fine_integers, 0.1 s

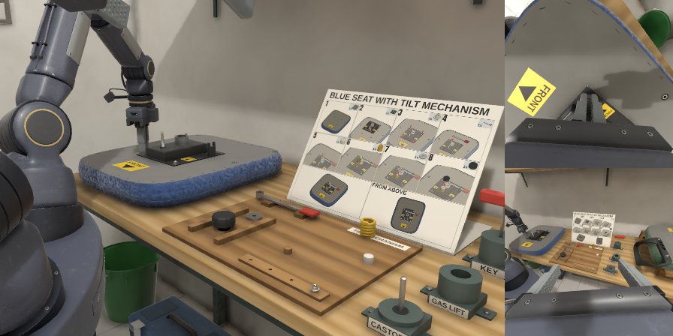R 283 -345 416, 62 67 -41, 75 -66 5, 110. L 267 582 89, 0 1 -100, 37 93 1, 7. Base. Camera 248 -724 391, 24 93 -28, 97 -25 0
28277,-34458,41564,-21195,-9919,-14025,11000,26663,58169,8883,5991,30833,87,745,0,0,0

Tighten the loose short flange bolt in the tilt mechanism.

28298,-34488,41547,-21190,-9915,-14035,11000,26677,58120,8919,13021,28579,-65,44,3,-2,-1
